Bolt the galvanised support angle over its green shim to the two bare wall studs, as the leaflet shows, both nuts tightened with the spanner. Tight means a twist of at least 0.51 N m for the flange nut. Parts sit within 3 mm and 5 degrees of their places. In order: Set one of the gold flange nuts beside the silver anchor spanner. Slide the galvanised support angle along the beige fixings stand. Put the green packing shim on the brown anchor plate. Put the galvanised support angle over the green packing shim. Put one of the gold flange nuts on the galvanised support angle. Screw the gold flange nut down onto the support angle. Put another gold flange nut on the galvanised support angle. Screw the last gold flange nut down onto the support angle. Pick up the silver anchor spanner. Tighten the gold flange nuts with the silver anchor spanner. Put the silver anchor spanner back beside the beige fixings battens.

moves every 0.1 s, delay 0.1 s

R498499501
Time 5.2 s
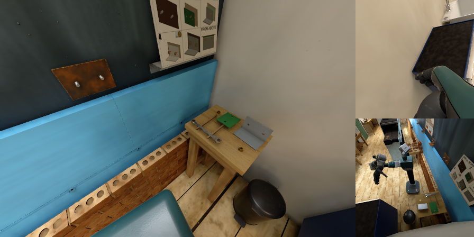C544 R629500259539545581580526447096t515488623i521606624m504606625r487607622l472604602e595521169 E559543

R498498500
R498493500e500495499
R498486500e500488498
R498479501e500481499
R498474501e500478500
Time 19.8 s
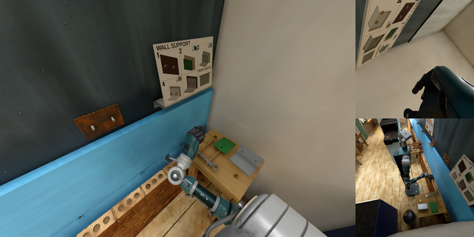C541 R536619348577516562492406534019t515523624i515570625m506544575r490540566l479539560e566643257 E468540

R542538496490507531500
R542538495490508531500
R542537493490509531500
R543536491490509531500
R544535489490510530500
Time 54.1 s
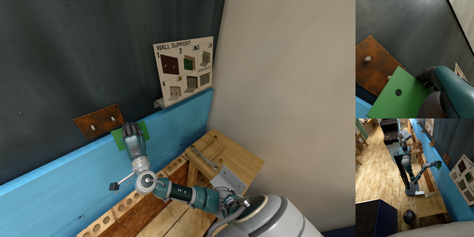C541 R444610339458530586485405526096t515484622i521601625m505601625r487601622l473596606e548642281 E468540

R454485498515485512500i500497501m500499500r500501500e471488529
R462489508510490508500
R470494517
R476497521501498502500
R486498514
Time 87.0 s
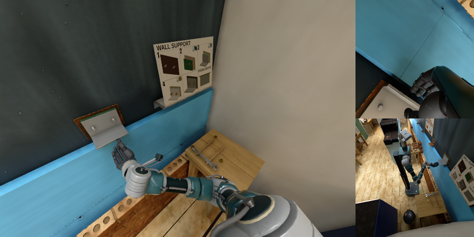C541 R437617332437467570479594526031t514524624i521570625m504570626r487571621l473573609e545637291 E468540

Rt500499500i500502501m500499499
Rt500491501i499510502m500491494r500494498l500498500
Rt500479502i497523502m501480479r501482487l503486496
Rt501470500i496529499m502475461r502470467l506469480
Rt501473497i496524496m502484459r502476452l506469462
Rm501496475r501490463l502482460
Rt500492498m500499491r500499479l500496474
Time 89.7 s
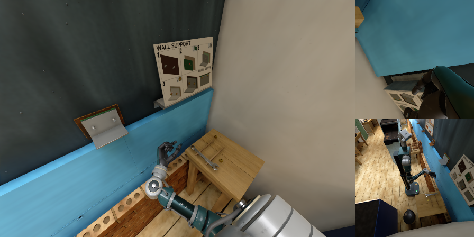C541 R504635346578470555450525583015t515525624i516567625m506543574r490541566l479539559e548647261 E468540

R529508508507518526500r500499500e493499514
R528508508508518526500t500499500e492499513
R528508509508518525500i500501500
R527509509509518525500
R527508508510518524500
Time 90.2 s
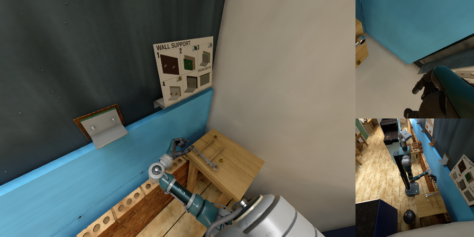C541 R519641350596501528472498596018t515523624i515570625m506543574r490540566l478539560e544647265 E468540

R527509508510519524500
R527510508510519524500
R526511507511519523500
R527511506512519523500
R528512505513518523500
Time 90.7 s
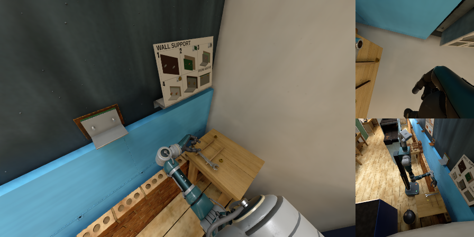C541 R534648353590544497516475596019t515523624i515570625m506543574r490540566l478539560e535647267 E468540

R529513504514518523500
R530514503514517522500
R530515503514517522500
R531516501514517523500
R533517500514517524500e504500497
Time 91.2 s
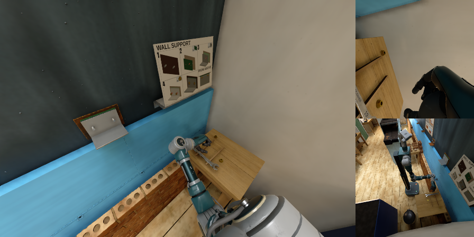C541 R547656355566574487552468579019t515523624i515570625m506543574r490540566l478539560e534647267 E468540

R535519499514516524500e518500498
R537520499513515524500e532499499
R538521498512516525500e539498498
R538522498511516525500e535497497
R532529498508514522500e528497495
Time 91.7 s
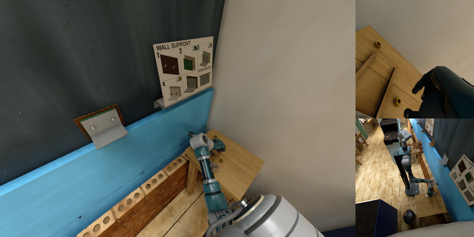C541 R565669356520598495585486550019t515523624i515570625m506543574r490540566l478539560e547647265 E468540

R525536498505511517500e515499495
R515528498503507510500e505500497
R505513498e500500499
hold
R499499498500500500500
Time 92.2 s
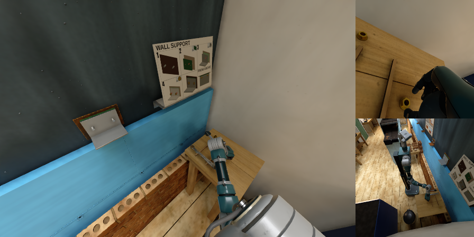C541 R573681356498600500593502537019t515523624i515570625m506543574r490540566l478539560e550646264 E468540

hold
R500499499
R502506499500500499500
R504514499499501499500
R503518498499501499500
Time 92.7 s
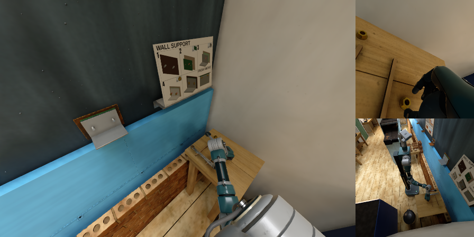C541 R574684356499600499593501537019t515523624i515570625m506543574r490540566l478539560e550646264 E468540

R501515498
R499509498
hold
R500500499
hold
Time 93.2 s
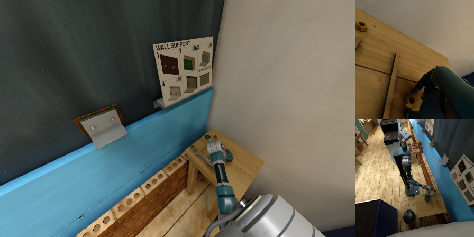C541 R574688356499600499593501536019t515523624i515570625m506543574r490540566l478539560e550647263 E468540

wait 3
R500499500
hold
R500499500
hold
hold
Rt500504500i500496500
Rt500505500
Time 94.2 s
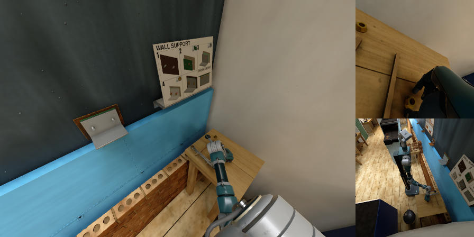C541 R574688356499600499593501536019t515523624i515570625m506543574r490540566l478539560e550646263 E468540

Rt500505500i500496500
R499499498t500504500i500495500
Rt500504500
Rt500504500i500495500
Rt500504500i500495500
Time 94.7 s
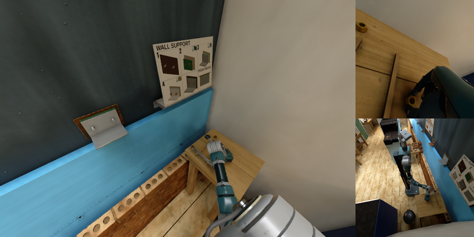C541 R574688356499600499593501536009t515530624i516564625m506543574r490540566l478539560e550647263 E468540

Rt500499500i500497500
Rt500504498i500495498l501500499
Rt501510497i501490497m500500497r500500497l501500497
Rt501516495i502487495
Ri502488496m500500497r500500497l501500497
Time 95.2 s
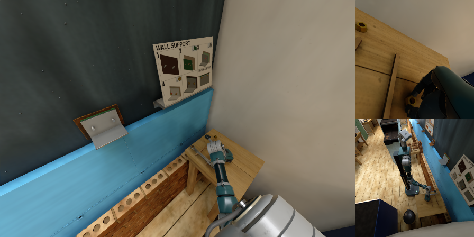C541 R574688356499600499593501536006t515531624i515561625m506543572r490540565l479539558e550647263 E468540

R500497499i502487496m500500497r500500497l501501497
R500493499t502514496m500500497r500500497
R500484499m500500497r500500497l500500498
R500471499m500500497r500500497l500500498
R500467499
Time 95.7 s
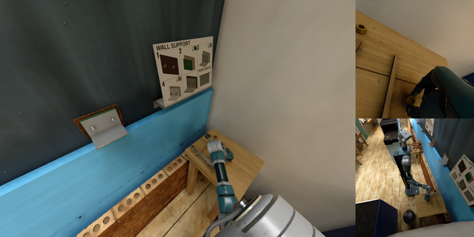C541 R574684356499600499593501536005t515532624i515561625m506544568r490540560l479539554e550646264 E468540

R500479499m500500497r500501498l500501498
R499493499
Rm500500497r500501498
hold
R491493498501496497500i502487495m500501498r500501499l500501499
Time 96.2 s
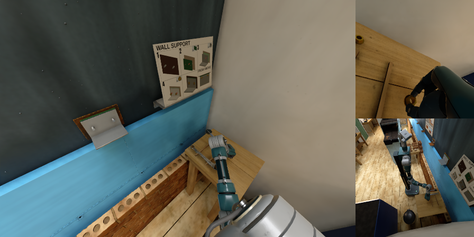C541 R574677356499600499593501536005t515532624i515561625m506544565r490540558l479540552e550646265 E468540

R470478498502486491500e504501492
R451466498502477485500e506501490
R444463496501474481500r499502499e506500494
R445465495500474479500e506499499
R448468494499475478500e506498504
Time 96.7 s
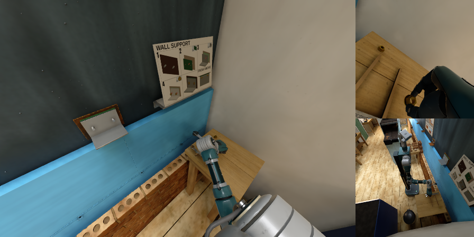C541 R556664355521598504576481563006t515532624i515561625m506545563r490542556l478541551e552646262 E468540

R451470492497475478500e506497508
R452472489496476478500e505497510
R454474487495476478500e504496512
R455476486495477477500
R457478485495477477500e493501504
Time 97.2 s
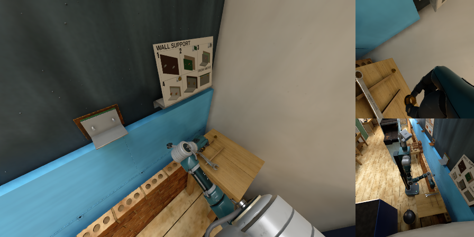C541 R533649351553583515530464588006t515532624i515561625m506545563r490543556l478541551e555645267 E468540

R458480483495476478500e490502500
R458480482495476478500
R460481482495476477500
R461483482495477477500
R461484481495477477500
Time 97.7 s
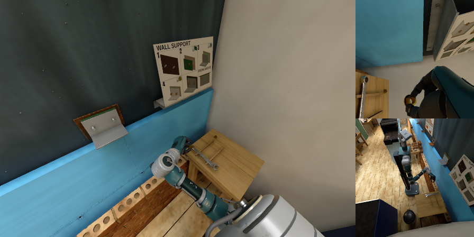C541 R514639345571562534482469593006t515532624i515561625m506545563r490543556l478541551e552645269 E468540

R462484481496477478500
R463485480496476478500e498496514
R463485481496476478500
R464486482497476477500
R464486482498476477500
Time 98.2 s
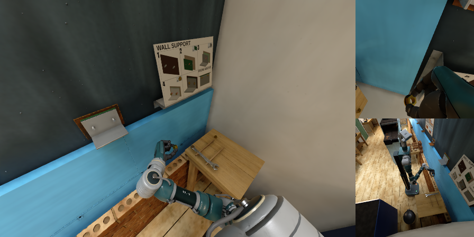C541 R495630337571536561437492578006t515532624i515561625m506545563r490543556l478541551e550644275 E468540

R465487482498476477500
R465487484498476478500
R465486485499475478500e492493519
R465486486500475478500e491492521
R465486488501475479500e491491522
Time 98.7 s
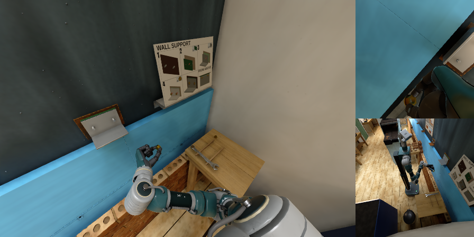C541 R476622329548513586414525544006t515532624i515561625m506545563r490543556l478541551e545642282 E468540

R465487489501475479500
R466486491501474479500
R465486492502474480500
R465485494502473481500
R465486496503473482500
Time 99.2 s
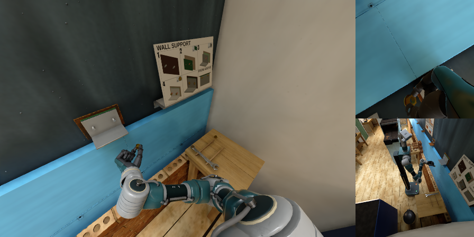C541 R455614325503499600420559503006t515532624i515561625m506545563r490543556l478541551e538635296 E468540

R465485498504472483500
R464485499504471483500
R463484500504471485500
R463484502505472487500
R464486506505474489500
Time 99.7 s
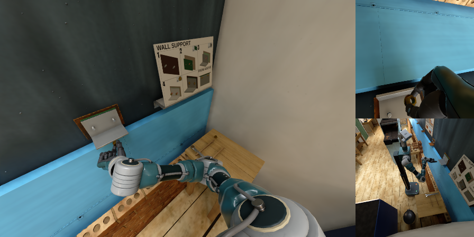C541 R434607324454498589447581474006t515532624i515561625m506545563r490543556l478541551e533622311 E468540

R466489512504479491500
R469493521502488495500
R471497526
R472499529
R477499525
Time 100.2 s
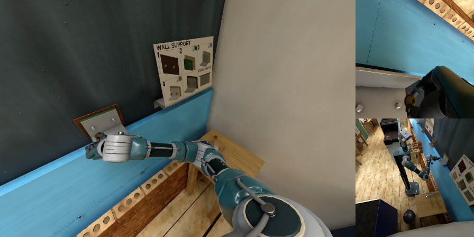C541 R417604332434500575463587467006t515532624i515561625m506545563r490543556l478541551e527612318 E468540

R487499514
hold
R500500498500499500500
hold
hold
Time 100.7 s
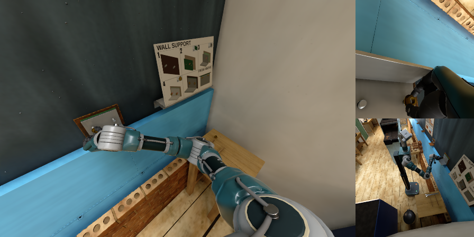C541 R413603338434500575463587467006t515532624i515561625m506545563r490543556l478541551e525611319 E468540

R497500500
R494500501
R494500501
R496500500
R498500501
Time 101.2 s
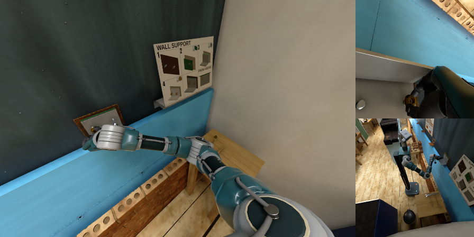C541 R411604339433500575463587466006t515532624i515561625m506545563r490543556l478541551e524610319 E468540

R497499502
Rt500514496
hold
hold
hold
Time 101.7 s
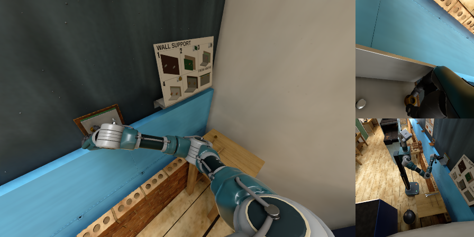C541 R410604340433500575463587467006t514532624i515561625m506545563r490543556l478541551e523610319 E468540

hold
R500500498
hold
hold
R499500498
